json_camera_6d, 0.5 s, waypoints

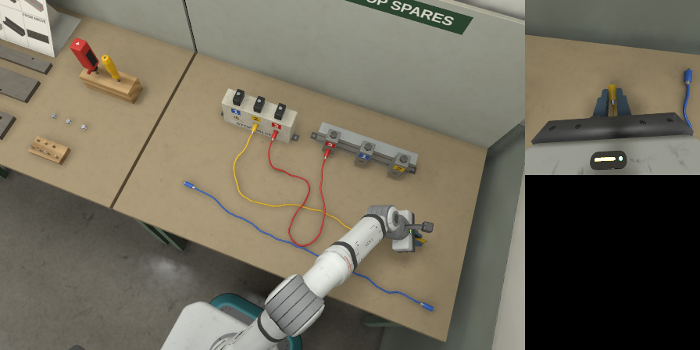R 459 192 1201, 66 35 66, -13 92 -36, 13. Camera 1250, 0 -36 -93
{"arm": {"position": [0.459, 0.192, 1.201], "rotation": [0.739, -0.158, -0.654, -0.125, 0.923, -0.365], "gripper": 0.013}}

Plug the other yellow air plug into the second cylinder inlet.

{"arm": {"position": [0.430, 0.141, 1.176], "rotation": [0.712, -0.455, -0.535, 0.307, 0.887, -0.346], "gripper": 0.000}}
